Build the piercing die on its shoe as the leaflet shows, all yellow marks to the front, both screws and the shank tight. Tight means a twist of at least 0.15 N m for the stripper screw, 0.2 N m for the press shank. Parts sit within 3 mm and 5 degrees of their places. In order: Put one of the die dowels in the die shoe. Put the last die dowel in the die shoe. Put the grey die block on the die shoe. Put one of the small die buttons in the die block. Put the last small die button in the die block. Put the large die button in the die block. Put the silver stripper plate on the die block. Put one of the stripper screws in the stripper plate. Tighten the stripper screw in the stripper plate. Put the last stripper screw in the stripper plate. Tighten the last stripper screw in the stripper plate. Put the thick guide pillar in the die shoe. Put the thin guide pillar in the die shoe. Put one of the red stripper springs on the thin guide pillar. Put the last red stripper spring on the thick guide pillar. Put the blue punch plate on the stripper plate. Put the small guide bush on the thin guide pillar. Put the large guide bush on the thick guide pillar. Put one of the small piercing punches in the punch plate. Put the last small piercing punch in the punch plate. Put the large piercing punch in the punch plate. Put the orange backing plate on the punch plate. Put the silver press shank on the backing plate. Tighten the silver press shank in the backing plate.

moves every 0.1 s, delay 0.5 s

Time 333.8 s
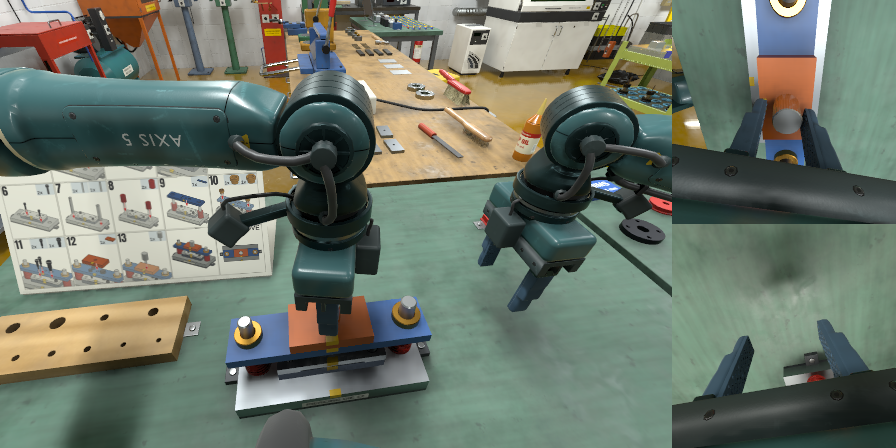C540 R554582316500600500512500401066e619541282 L496576300501600500487500599035e421521299 E492540

L500500500500445500500
L500499500501445499500
L500499500501445499500
L500500500500444499500e503483493
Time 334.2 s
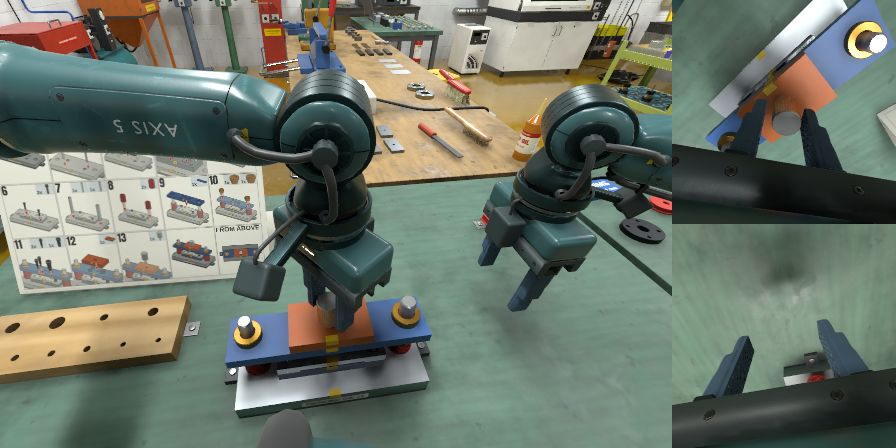C540 R554582316500600500512500401066e619541282 L497576300501600500417500556035e421516297 E492540

L500500500500444500500
L499500500500447500500
L499500500500456500500
L500500500500467500465
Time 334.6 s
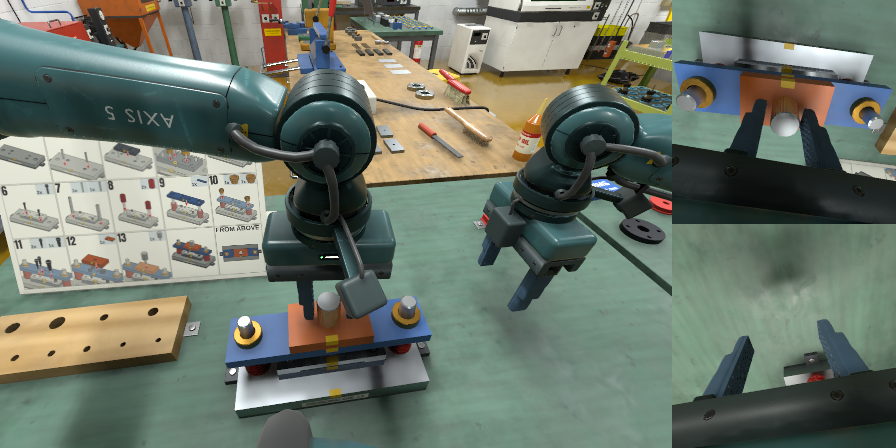C540 R554582316500600500512500401066e619541282 L496576300501600501403501476035e422510295 E492540

L501500500500482500500
L500500500
L499500500500499500500
hold
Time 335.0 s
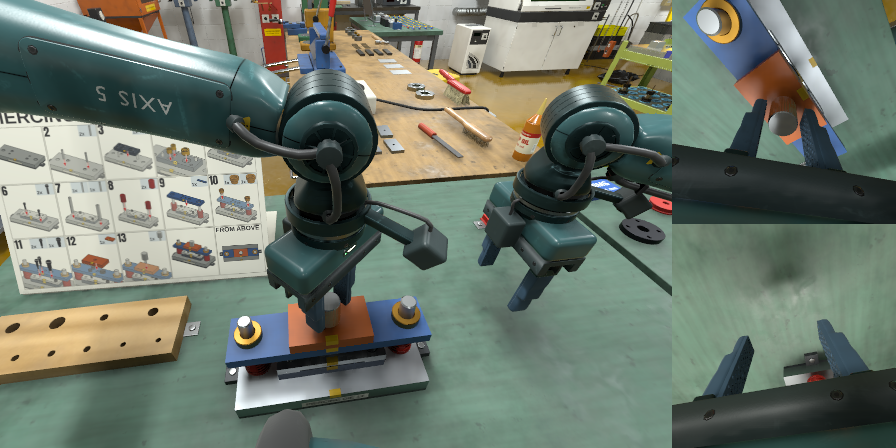C540 R554582316500600500513500401066e619541282 L496576300500600500448500414035e424503292 E492540

hold
L499500499500513500500
L499500499500528500500
L499500499500542500500
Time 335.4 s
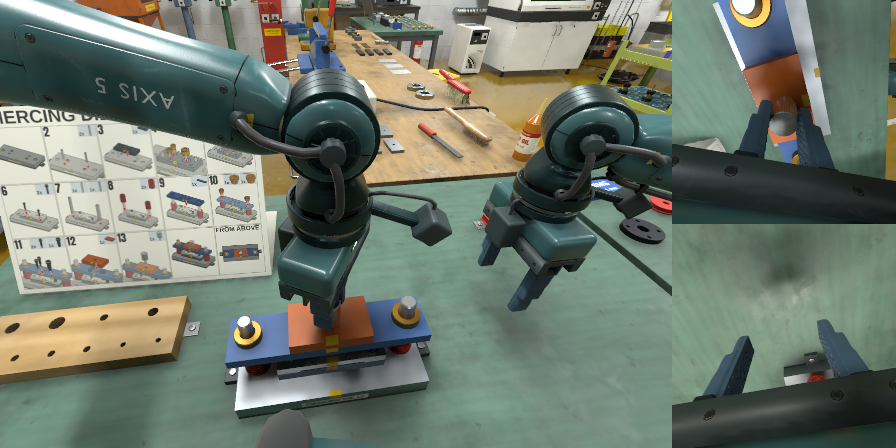C540 R554582316500600500512500401066e619541282 L497576300500600500463500407025e424502292 E492540

L500500499500552500500
L500500500499556501500
L500500500499556501500
L500500500500555501500
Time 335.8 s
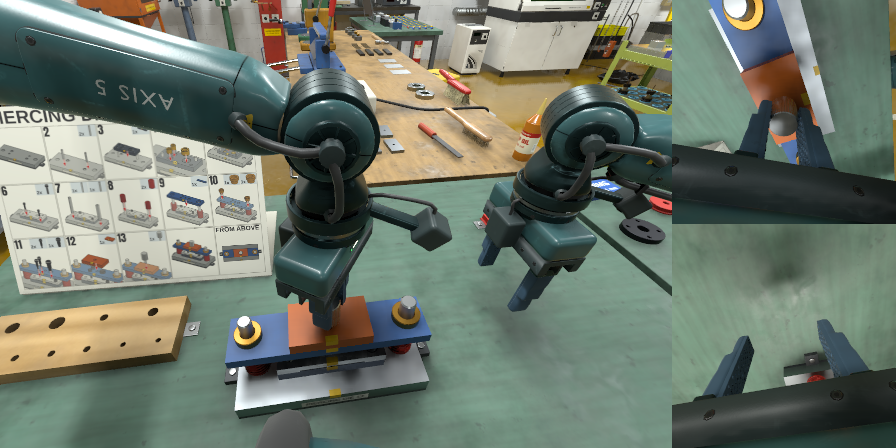C540 R554582316500600500512500401066e619541282 L496576300500600500451500413025e424503292 E492540

L501500500499555501500
L501500500499555501500
L502500500500555501500
L502500500500556501500e503510504
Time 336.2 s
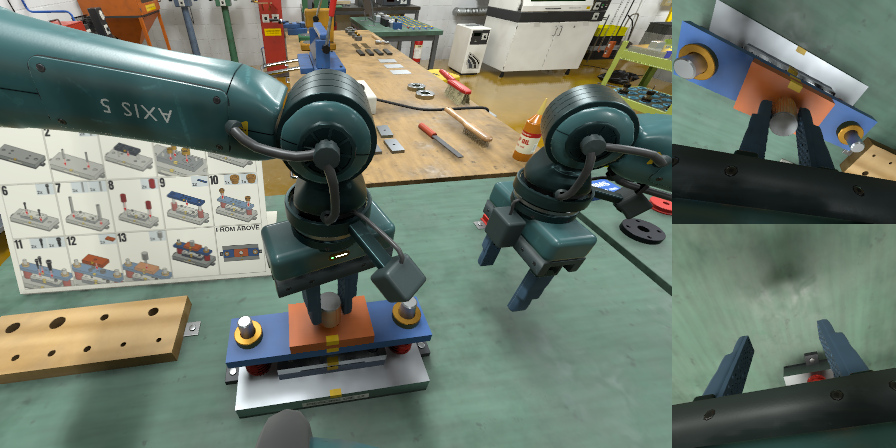C540 R554582316500600500512500401066e620541282 L496576300501600500402501482025e422511295 E492540

L502500499500556501500
L503500499500556501500
L503500499500556502500
L503500499500556501500
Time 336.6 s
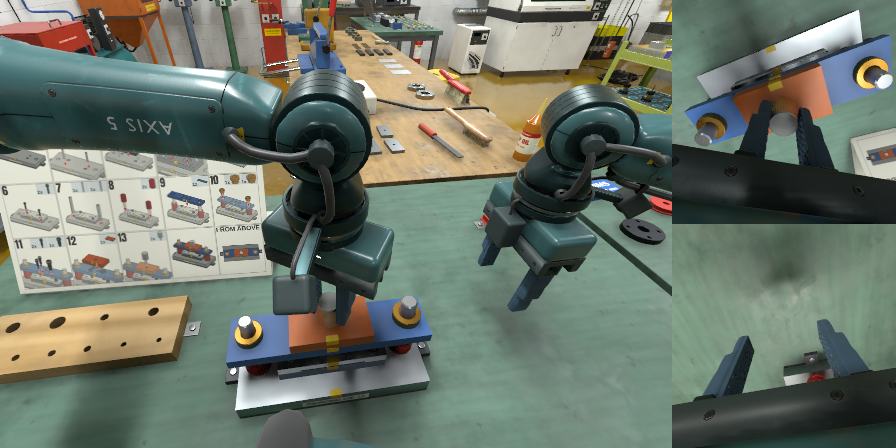C540 R554582316500600500512500401066e620541282 L496576300501600500421501561025e421517298 E492540

L503500499499555501500
L503500499499555501500
L503500498499556501500
L503500498499556501500e502506502
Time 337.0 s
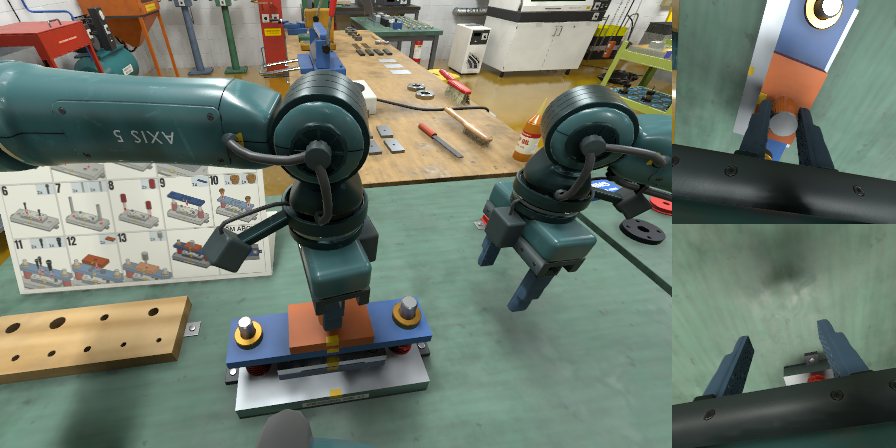C540 R554582316500600500512500401066e620541282 L496576300500600500494500600025e421522299 E492540

L503500498499556501500
L502500498499556501500
L502500497498556501500
L502500497498556501500
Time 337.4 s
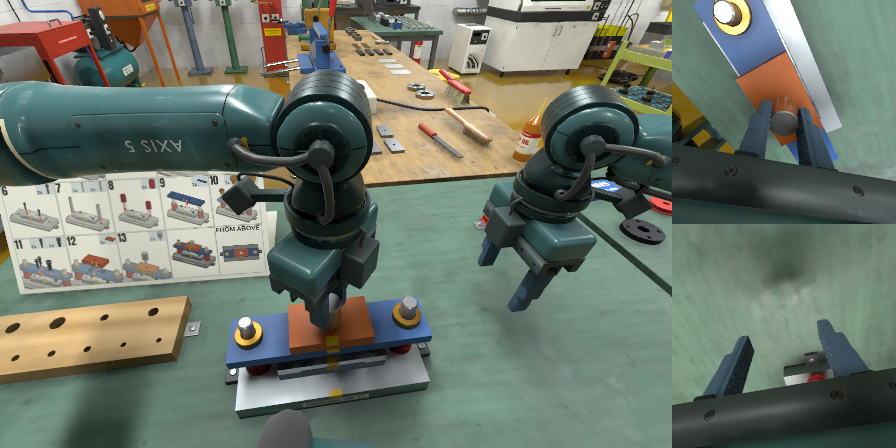C540 R554582316500600500512500401066e620541282 L496576301500600501571499571025e421527300 E492540

L502500497499556502500
L501500498499556502500
L501500498499554502500
L501500498499545502500
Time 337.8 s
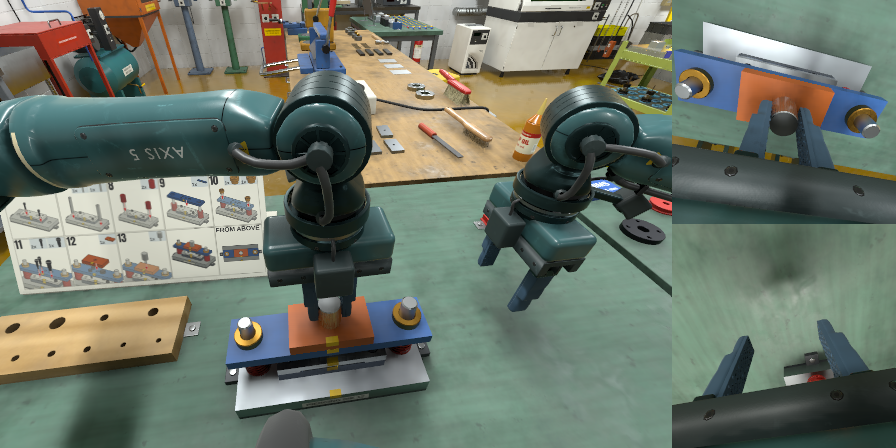C540 R554582316500600500512500401066e620541282 L496576301501600501600499494025e421530301 E492540

L501500498499534501500
L500500498499519501500
hold
hold
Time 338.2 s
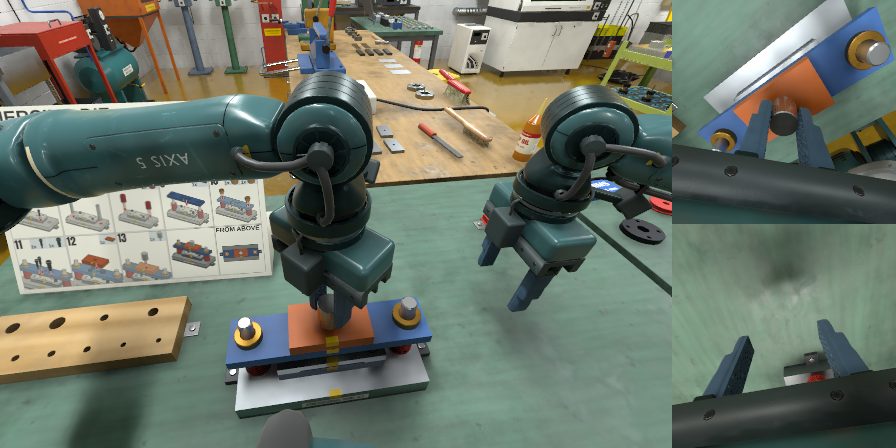C540 R554582316500600500512500401066e619541282 L496577301501600501562500422025e422533301 E492540

L500500498500500501510
hold
hold
hold
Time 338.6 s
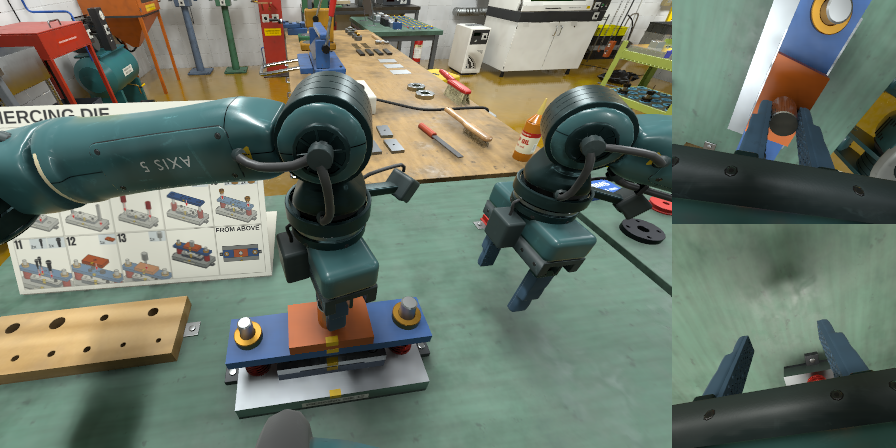C540 R554582316500600500512500401066e619541282 L496577301501600500534500406025e422535302 E492540

L500500500500497500500
L500500500500486500500
L500500500500473500500
L500500500500459500500e499492499
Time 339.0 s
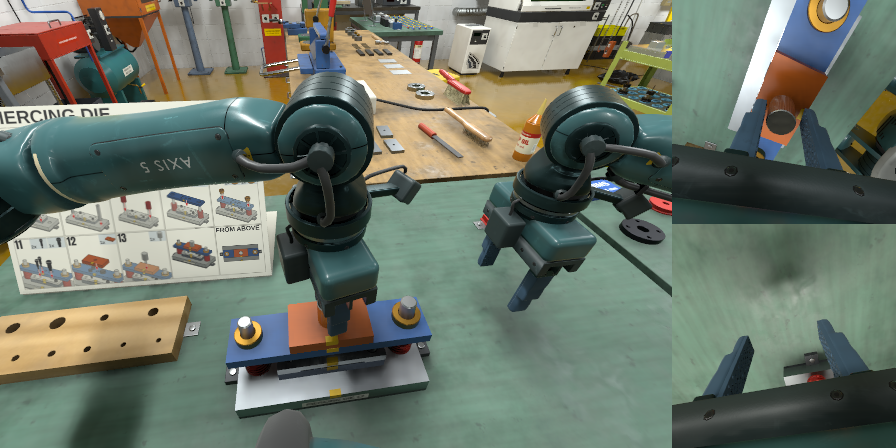C540 R554582316500600500512500401066e619541282 L496577300500600500534500406035e422534302 E492540

L500500500500448499500
L500500501500444499500
L500500500500443499500
L500500500500443500500
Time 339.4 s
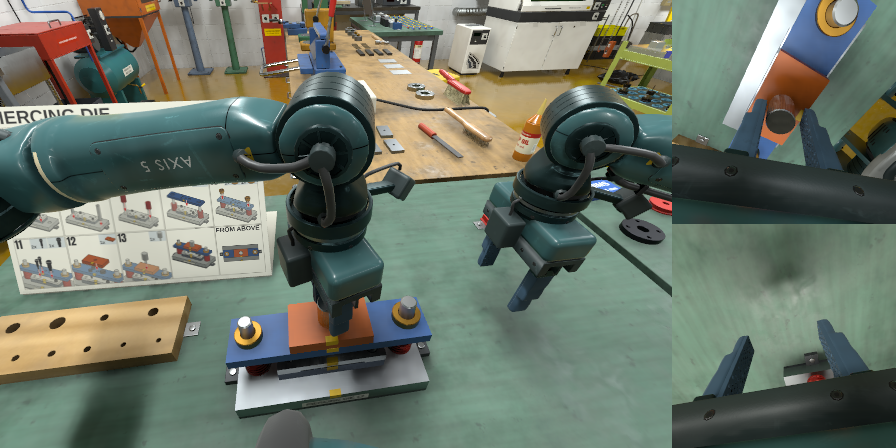C540 R554582316500600500512500401066e619541282 L496577300500600500553500415035e423534302 E492540

L500500500500443500500
L500500500501443499500
L500500500501443499500e497488497
L500500500500443499500
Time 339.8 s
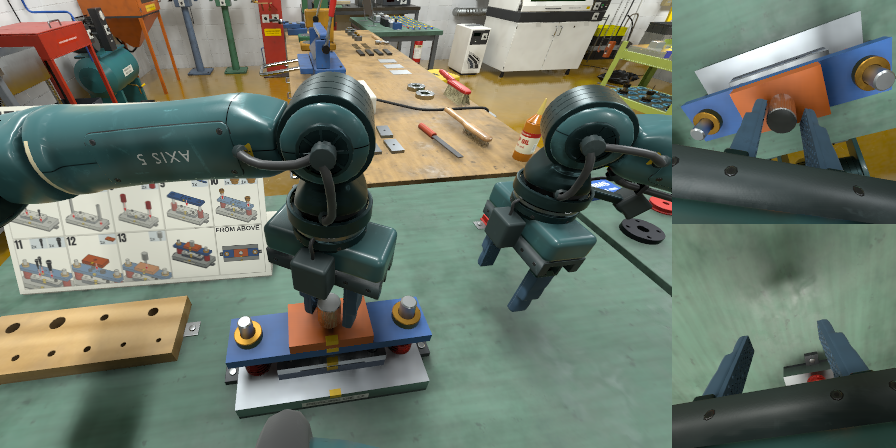C540 R554582316500600500512500401066e619541282 L496577300500600500598500481035e422530301 E492540

L500500500500443499500
L500500500500443499500
L499500500500443500500
L500500500500442500500
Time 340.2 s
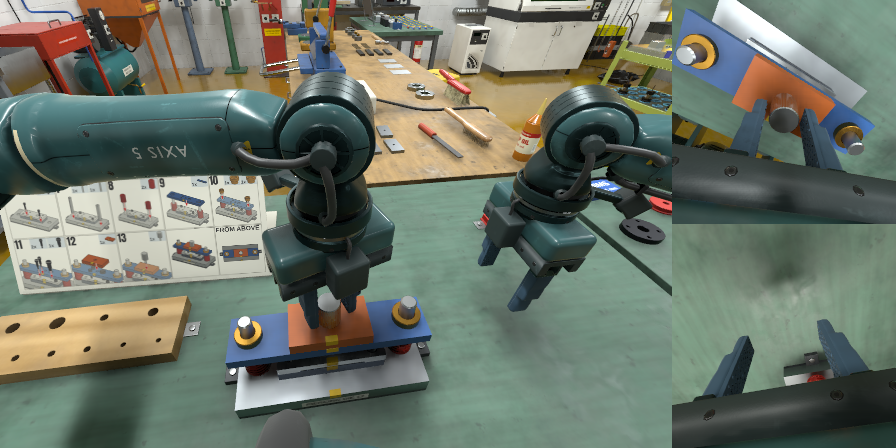C540 R554582316500600500512500401066e619541282 L497576300500600500578500563035e422526300 E492540

L500499500501443499500
L500500500501443499500e500486496
L500500500500443500500
L500500500500443500500
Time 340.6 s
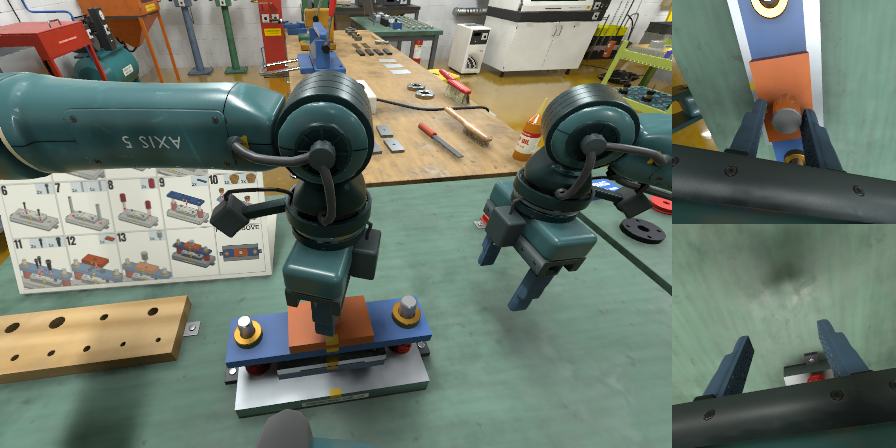C540 R554582316500600500512500401066e619541282 L496576300501600500502500600035e421522299 E492540

L500500501500443499500
L499500500501443499500
L500500500501443500500
L500500500500443500500e504483494
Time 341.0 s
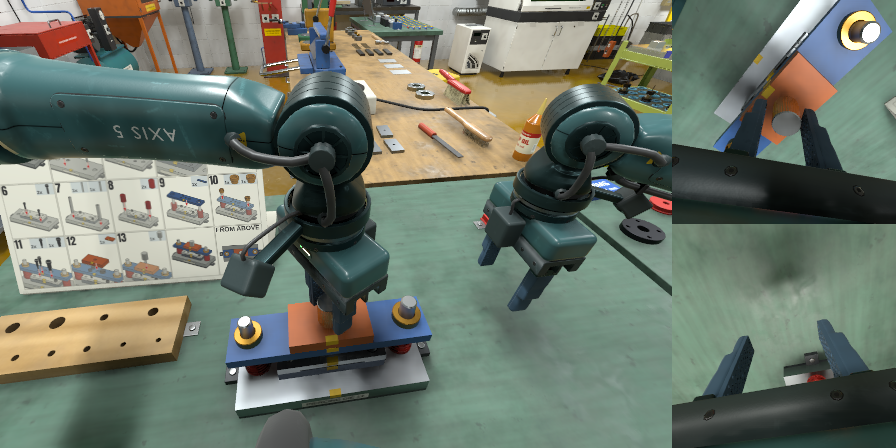C540 R554582316500600500513500401066e619541282 L496577300500600500425500566035e421517298 E492540

L500500500500445499500
L500499500500454499500
L500500500500466500465
L500500501500481500500
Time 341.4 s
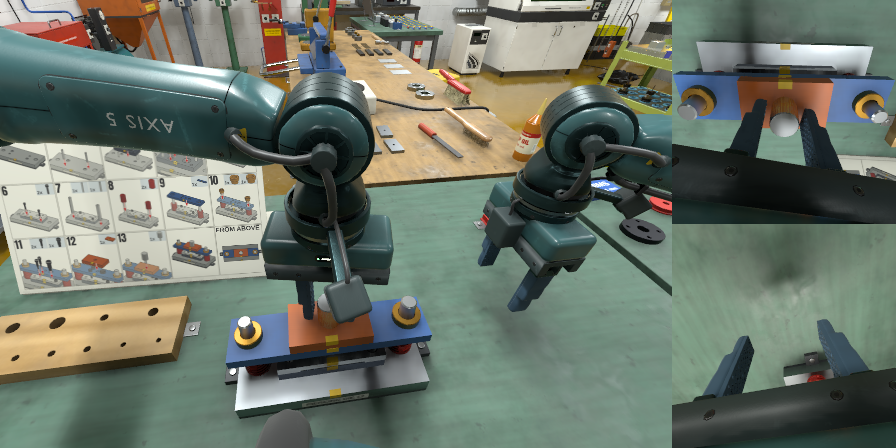C540 R554582316500600500513500401066e619541282 L496577300500600501401500485035e422512296 E492540

L500500500500494500500
hold
hold
hold
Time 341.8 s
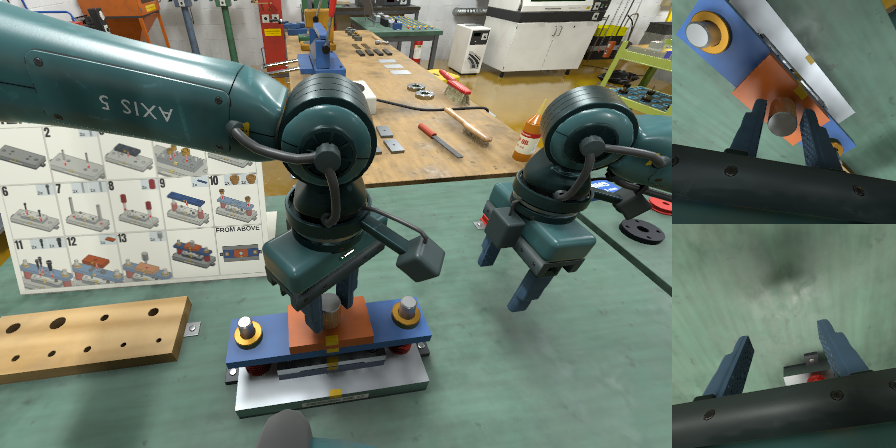C540 R554583316500600500512500401066e619541282 L496577300500600500434500425035e423506294 E492540

L499500499500512500500
L499500499500526500500
L500500499500539500500
L500500499500548501500
L500500500500552501500
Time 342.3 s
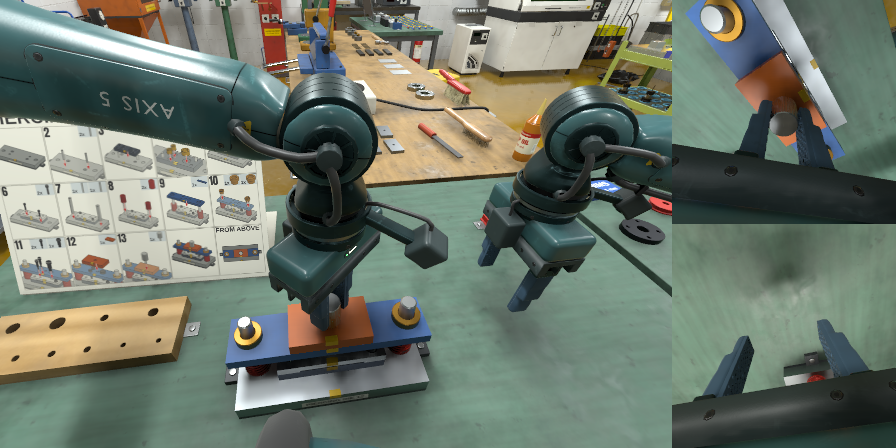C540 R554583316500600500512500401066e619541282 L496577300500600500439500421025e423506293 E492540

L500500500500553501500
L501500500500553501500
L501500500500553501500
L501500500500552501500
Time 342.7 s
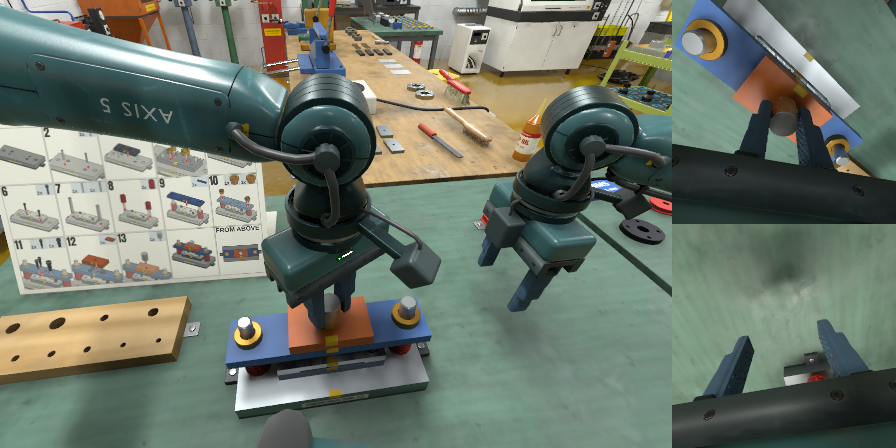C540 R554583316500600500512500401066e619541282 L496577300501600500410501455025e422510295 E492540

L502500499500552501500
L502500499500552502500
L502500499500551502500
L502500499500543501500
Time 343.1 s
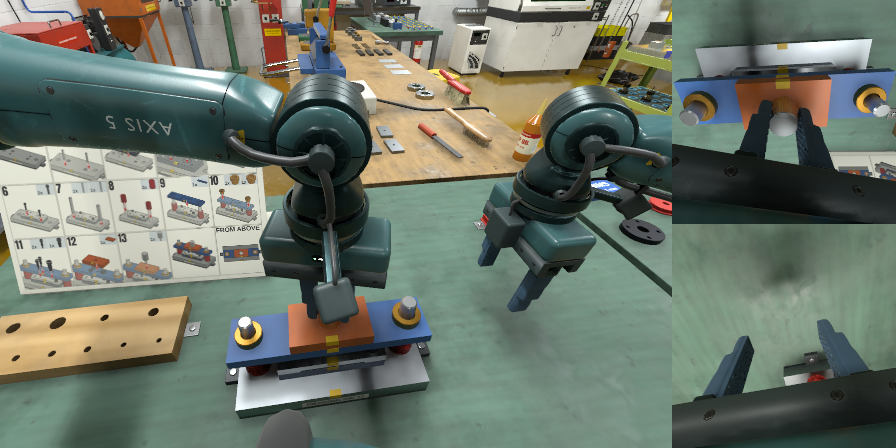C540 R554582316500600500512500401066e620541282 L496577300501600500406501534025e421516297 E492540

L502500499500533500500
L503500499500525500500e503502501
L503500499499520500500
L503500499499518500500
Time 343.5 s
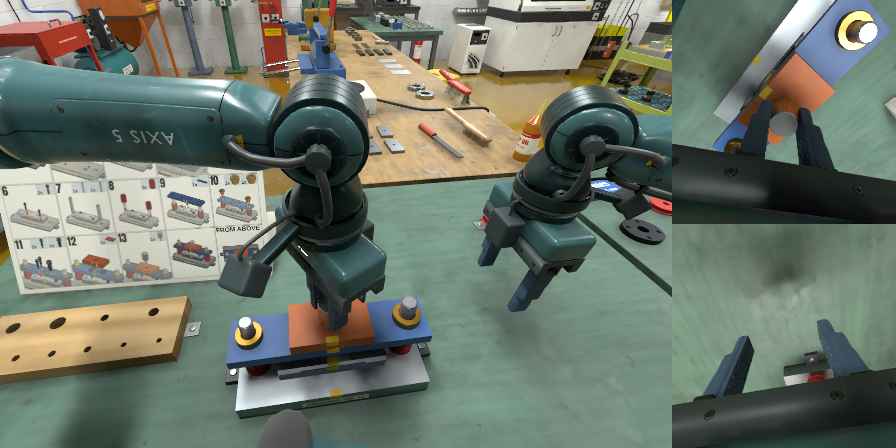C540 R554583316500600500512500401066e620541282 L496577300501600500458500591025e421521299 E492540

L503500498500518500500
L503500498500517500500
L503500498500517500500
L503500498499518500500
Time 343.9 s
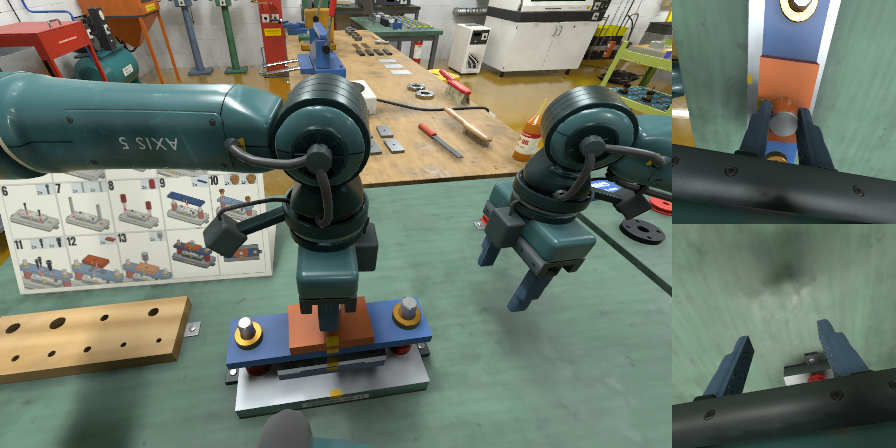C540 R554582316500600500512500401066e620541282 L496577300501600500504500600025e421523299 E492540

L502500498499518500500
L502500498499517501500
L502500498499517501500
L502500498499518500500
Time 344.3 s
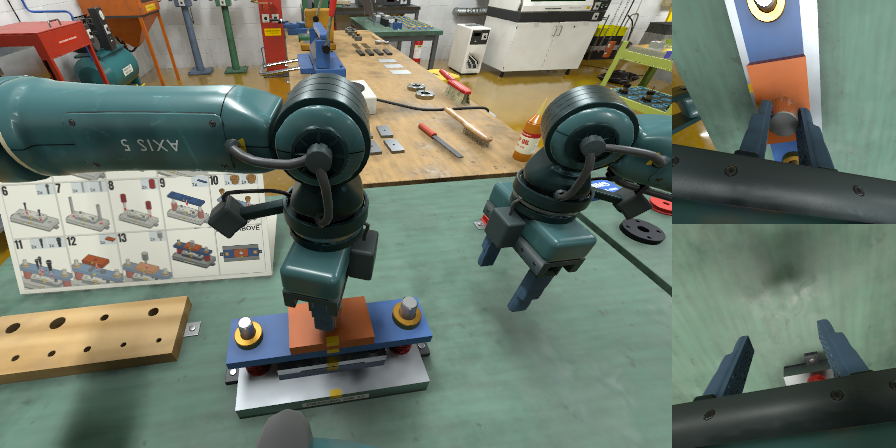C540 R554582316500600500512500401066e620541282 L496577301501600500530499595025e421525300 E492540

L502500498499518500500
L502500498499518500500
L502500498499517500500
L500500500500495500500
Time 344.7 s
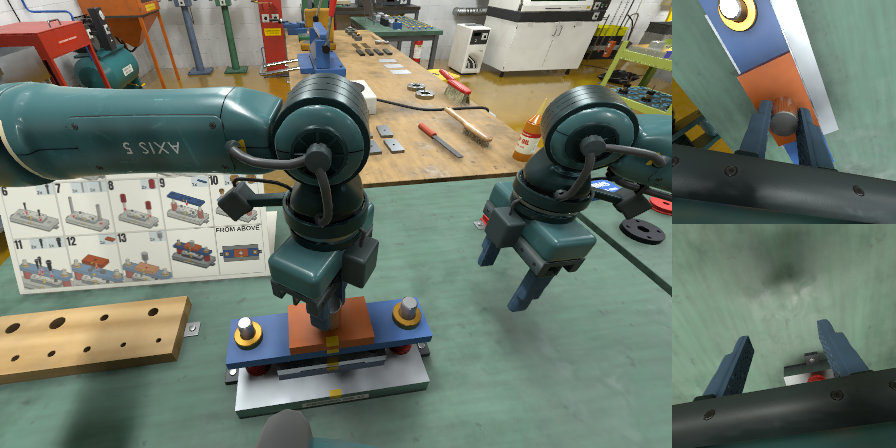C540 R554582316500600500512500401066e620541282 L496577301500600500554499584025e421526300 E492540

hold
hold
hold
hold
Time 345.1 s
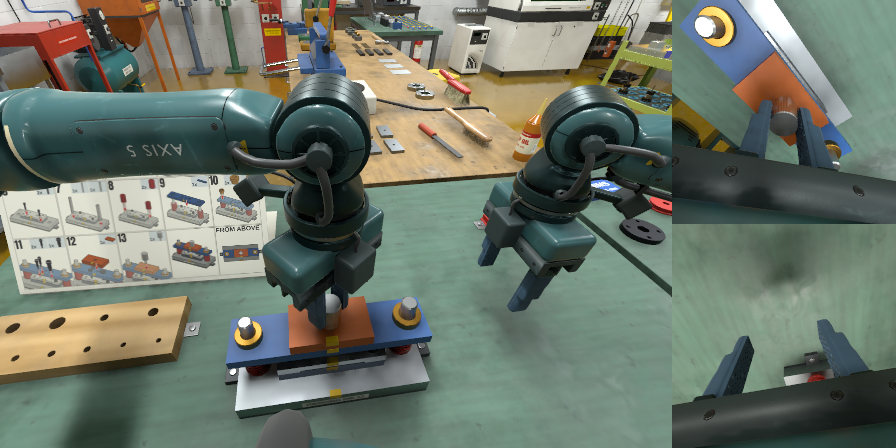C540 R554582316500600500512500401066e620541282 L496577301501600500573500568025e421527300 E492540

L500500500500506500500
L500500500500514500500
L500500500500519500500
L500500499500520500500
L500500499500520500500
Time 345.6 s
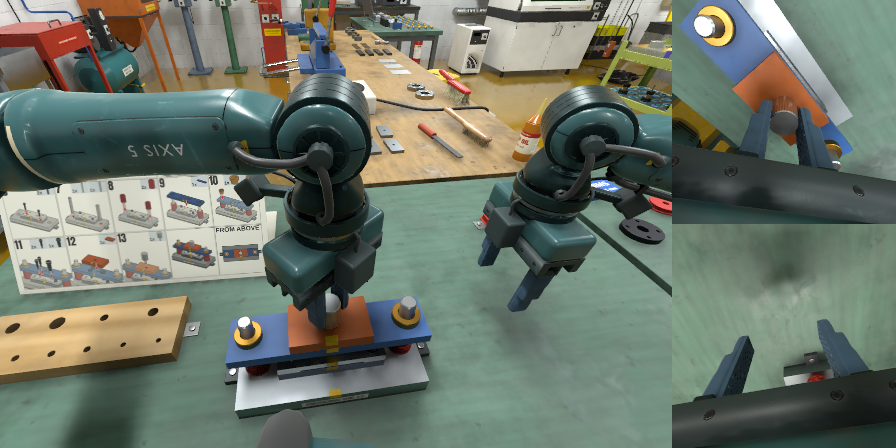C540 R554582316500600500512500401066e619541282 L496577301500600500569500572025e421527300 E492540

L500500499500520500500
L500500499500520500500
L500500499500518500500
L500500500500512500500
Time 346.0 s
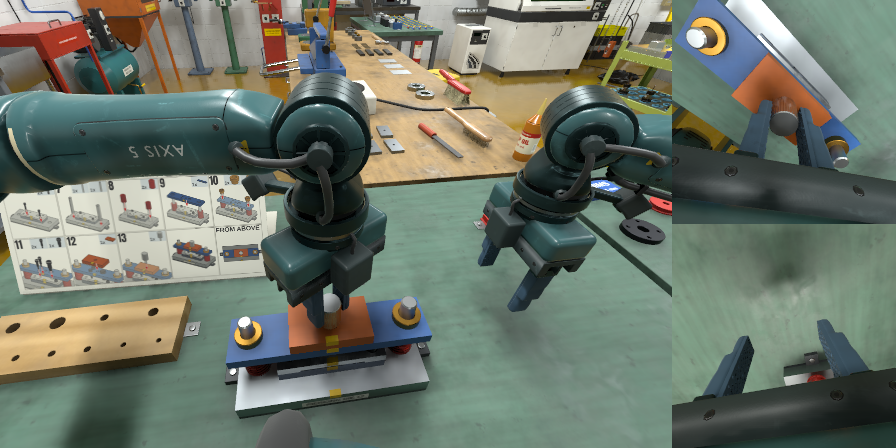C540 R554582316500600500512500401066e619541282 L496577301500600500582500558026e421528300 E492540

hold
hold
L499500500500502500510
hold
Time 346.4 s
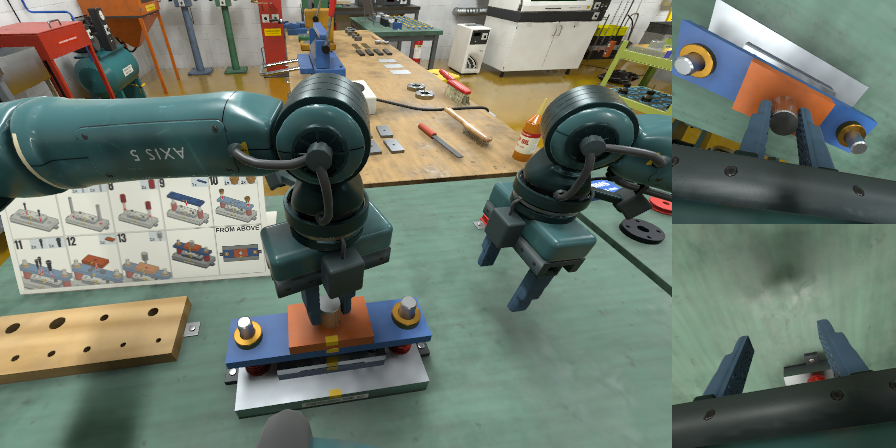C540 R554582316500600500512500401066e619541282 L496577301501600500594499533026e421529301 E492540

L500500500
hold
L500498500
L500490500
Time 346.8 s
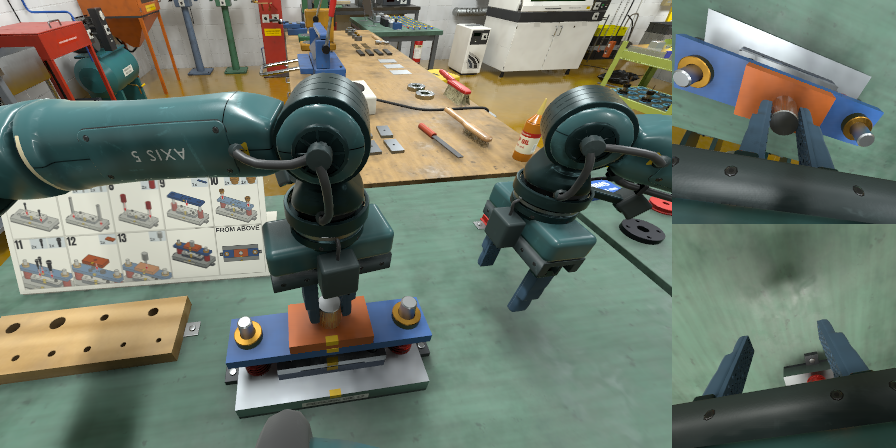C540 R554582316500600500512500401066e619541282 L496577301501600500596499527026e421530301 E492540

L499482500
L492477498
L482476497
L469481494
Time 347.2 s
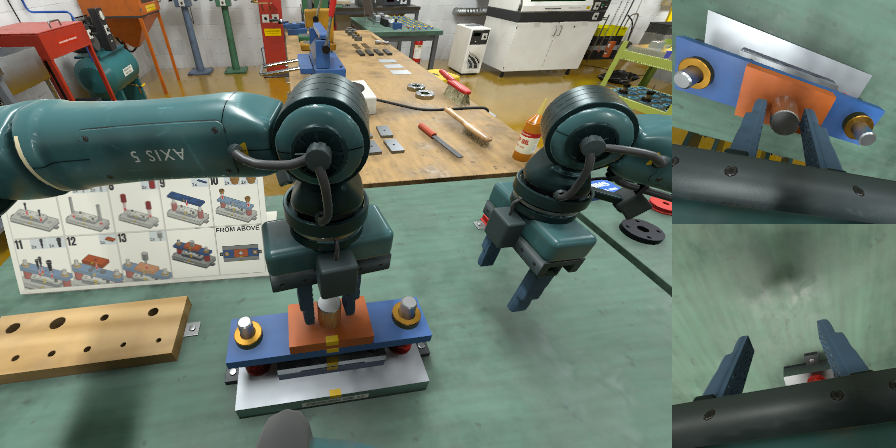C540 R554582316500600500512500401066e619541282 L496577301501600500597499526035e421530301 E492540

L458489492
L453496491e454494477
L452500491e453491471
L452501491e455499469
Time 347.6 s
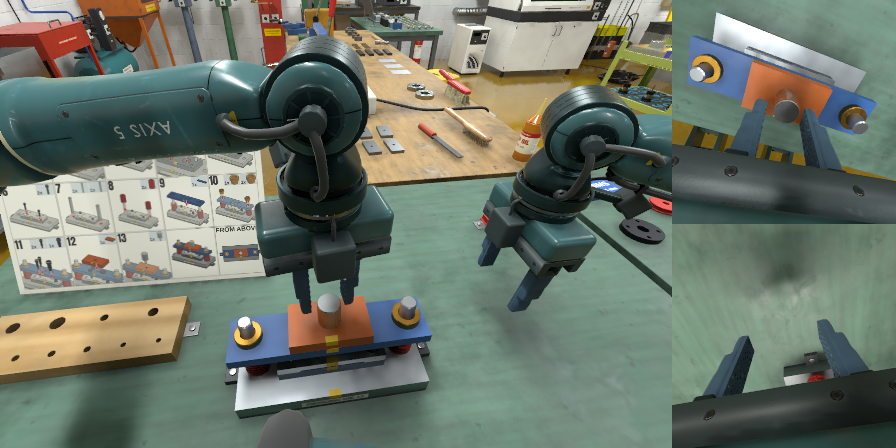C540 R554582316500600500512500401066e619541282 L493569300501600500597499525035e418525299 E492540

L452502491
L453504491
L453506492
L455509492
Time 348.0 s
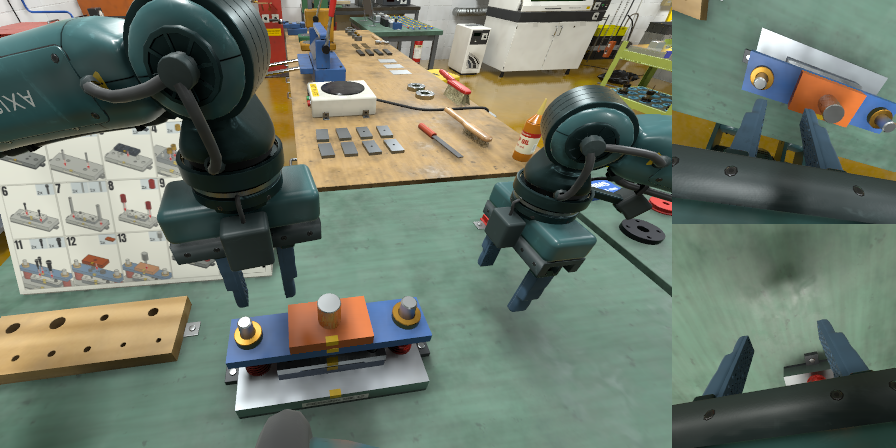C540 R554583316500600500512500401066e620541282 L475565297501600500597499525035e398523289 E492540

L458512492
L469514494
L482514497
L493509499
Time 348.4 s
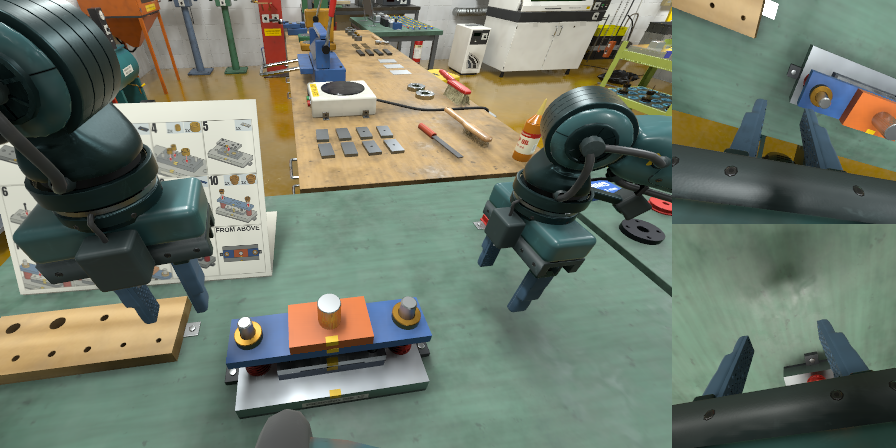C540 R554583316500600500512500401066e620541282 L454566293501600500597499525035e380528274 E492540

L498503500
hold
L500500500
hold
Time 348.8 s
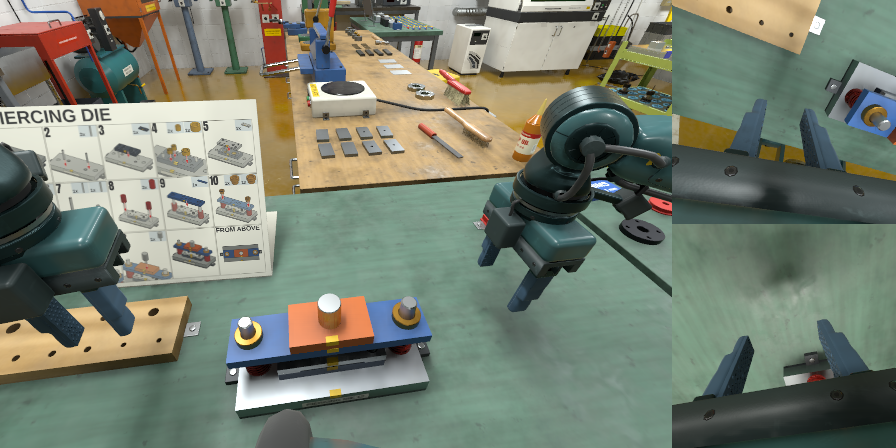C540 R554583316500600500512500401066e620541282 L438571291501600500597499526035e370534260 E492540

hold
hold
hold
hold
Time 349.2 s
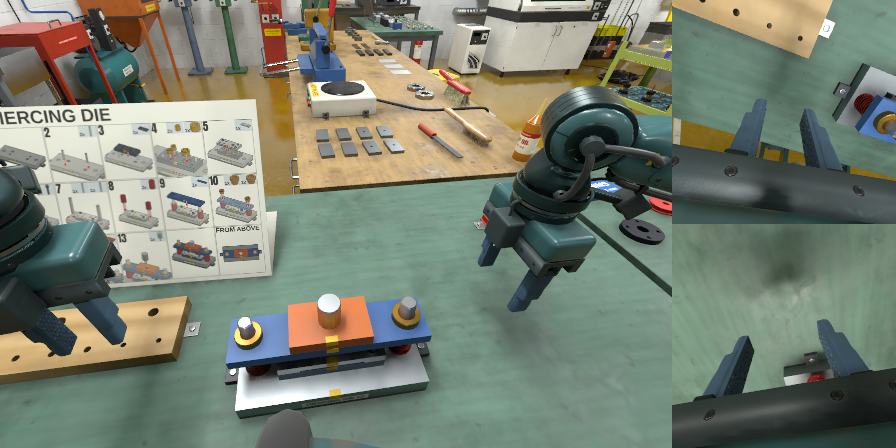C540 R554583316500600500512500401066e619541282 L437573290501600500597499526035e370535260 E492540

hold
hold
hold
hold
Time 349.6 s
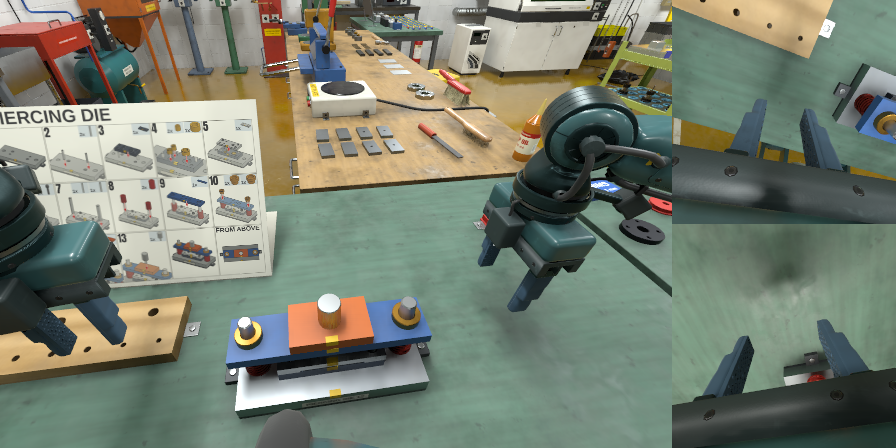C540 R554583316500600500512500401066e619541282 L437573290501600500597499526035e370535260 E492540

hold
hold
hold
hold
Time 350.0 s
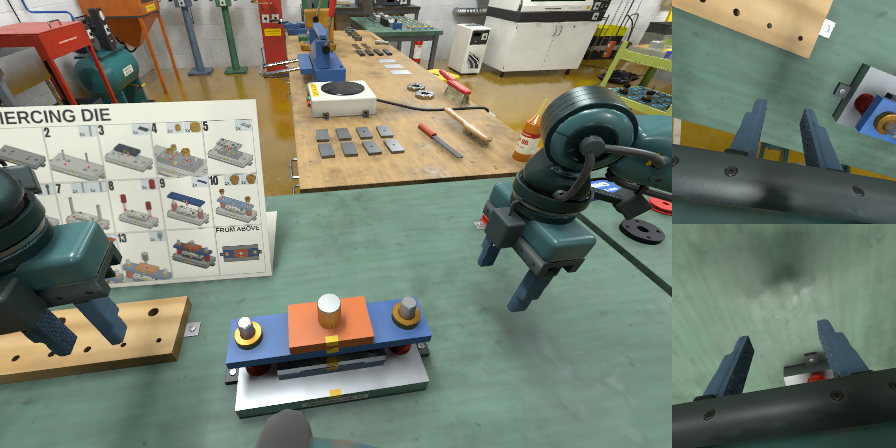C540 R554583316500600500512500401066e619541282 L437573290501600500597499526035e370535260 E492540

done
